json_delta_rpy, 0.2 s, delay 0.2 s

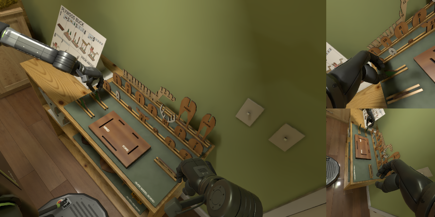R 377 -350 1155, 0 1 -100, 57 82 0, 14, tips 15 32 125, 24 61 126, 6 61 125, -10 40 66, -21 39 59. L 494 268 975, 0 0 -100, -100 0 0, 15, tips 15 -32 125, 24 -61 126, 7 -62 126, -10 -40 66, -22 -39 60. Base. Camera 145 -382 1703, 54 36 -76, 68 -72 14

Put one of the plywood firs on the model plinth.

{"right": {"grip": 0.14}, "left": {"position": {"x": 0.5, "y": -0.5, "z": -8.7}}}
